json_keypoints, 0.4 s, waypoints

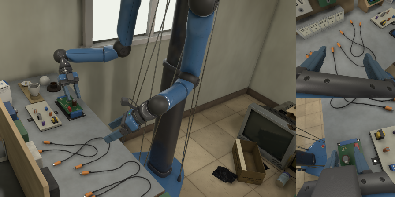R 409 -210 84, 10 70 -71, 99 -14 0, 42. L 481 198 170, 59 -50 -64, -72 -68 -13, 94. Base. Camera 1019 887 901, -61 -58 -54, -73 67 11
{"right": {"points": [396.3, -293.4, 169.6, 378.1, -205.3, 84.4, 439.2, -214.1, 84.6]}, "left": {"points": [410.7, 257.0, 246.7, 440.0, 158.8, 162.2, 522.1, 236.5, 177.3]}, "base": [0.0, 0.0, 0.000]}

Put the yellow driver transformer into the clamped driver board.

{"right": {"points": [401.8, -264.6, 172.2, 422.0, -177.1, 86.9, 473.8, -210.7, 87.0]}, "left": {"points": [410.5, 257.2, 246.7, 439.8, 158.9, 162.3, 521.9, 236.6, 177.3]}, "base": [-0.1, -0.1, 0.000]}
